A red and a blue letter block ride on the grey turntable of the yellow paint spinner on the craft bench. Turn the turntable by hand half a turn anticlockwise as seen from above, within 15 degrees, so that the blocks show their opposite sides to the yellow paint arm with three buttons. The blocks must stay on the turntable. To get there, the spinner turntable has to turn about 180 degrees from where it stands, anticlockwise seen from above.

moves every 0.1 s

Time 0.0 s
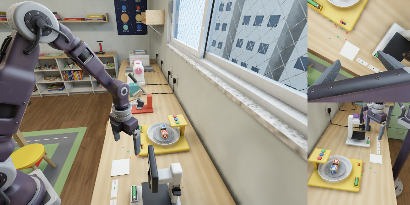C532 R470617352500600500580500439110e436502330

R500500500500500500460
R504502508501503499460
R510506521502506497460
R518510539504511494460
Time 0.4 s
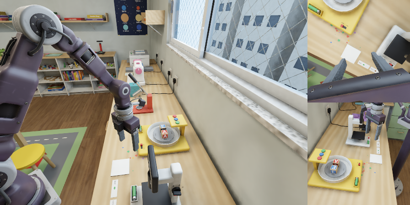C532 R472618356502600501576499436070e437503332

R525512554506516492460
R529514564508519490460
R531514567509520489460
R531514567509520489500
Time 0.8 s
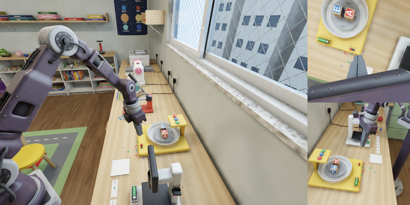C532 R483623379515599508559497419000e436513346

R532514567509520489500
R532515567509520489500
R532516566509519488500
R531518566509519488500
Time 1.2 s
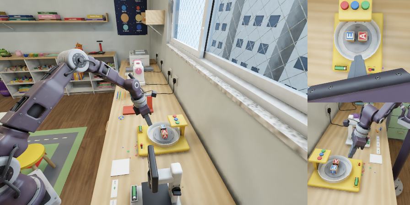C532 R495629404531595511536499407000e433530362

R531520565509519489500
R527519557508516490500
R521517544507512492500
R512511527505507495500
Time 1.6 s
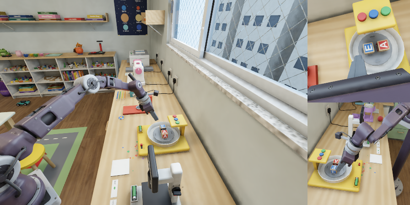C532 R504636423543590511517504401000e434555372

R507506513503504497500
hold
R501500501
hold
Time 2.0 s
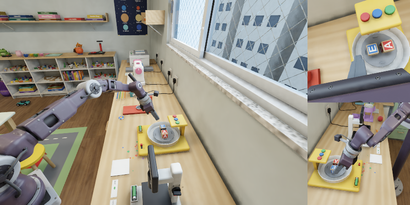C532 R505637425545589512515506401000e435561372

R501502500
R506514498
R511526497500499501500
R515532497
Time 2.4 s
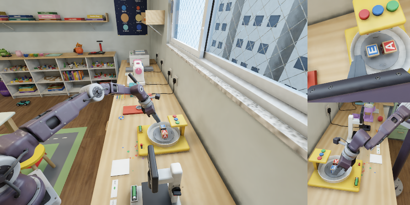C532 R507643424544589512515506401000e437564372

R515529499
R511522500
R505515500500499500500
R499508500497494500500
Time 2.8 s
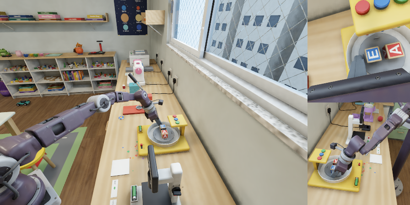C532 R511650424544589512516505401000e442575370

R493504499494488500500
R487504496489479501500
R482504493486472501500
R479504489483464501500
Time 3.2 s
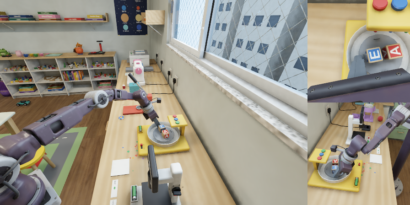C532 R506650422540591511543492410000e440571371

R478505484481459501500
R479505480480456501500
R481505476480455501500
R486505474482455501500
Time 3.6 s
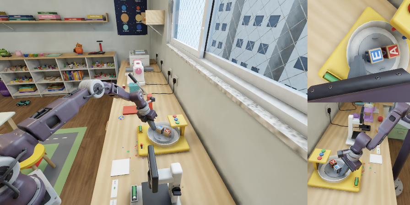C532 R499651416534594510584475451000e438558371

R489505472482454501500
R494505471483453500500
R498504470484453500500
R503504470484453500500
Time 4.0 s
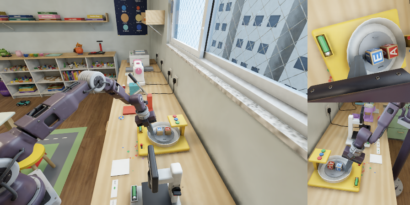C532 R497651405529595509595470513000e442549366

R507503472485454500500
R511502474486454499500
R515502476486453499500
R519502479486453498500
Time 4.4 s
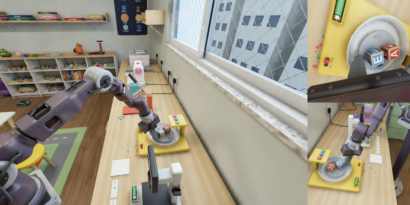C532 R501651396525596507569477569000e452544359

R522502482487453498500
R524502486488454498500
R525502490489456498500
R524502494490460498500
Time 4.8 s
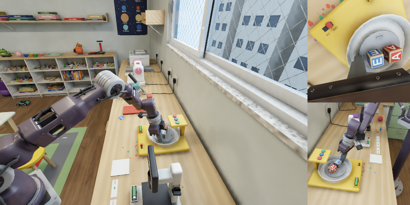C532 R510651391523597506518489598000e463545350

R522502497491464498500
R516502499494473498500
R511501500496482498500
R505495500498491499500
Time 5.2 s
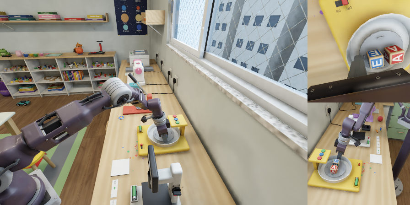C532 R516651391523597506486497599000e469549345

R501486499
R494473497
R488463495500500500540
R481454494500500500540
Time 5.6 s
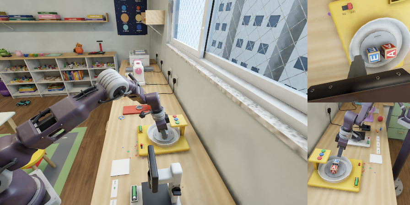C532 R513640389524597506484497599000e468542343

R478452495500500500540
R477454496500500500540
R480462496499500501540
R484472497499500501540
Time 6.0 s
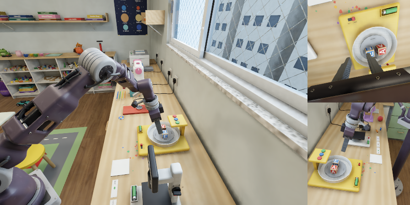C532 R506626388524597507484497599046e461527339

R489481498499500501540
R494490499500500501540
R498496500500500500524
R500500500500500500500
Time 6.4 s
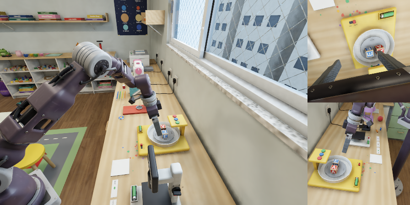C532 R503621388524597507484497599110e459523337

hold
R500500500
hold
hold
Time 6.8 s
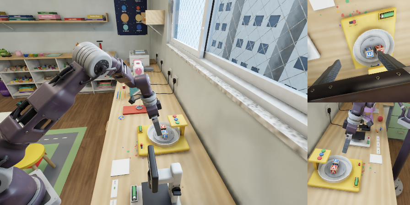C532 R503621388524597506484497599110e459523337

hold
hold
hold
hold
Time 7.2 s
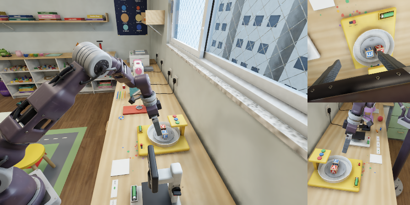C532 R503621388523597506484497599110e459523337

done
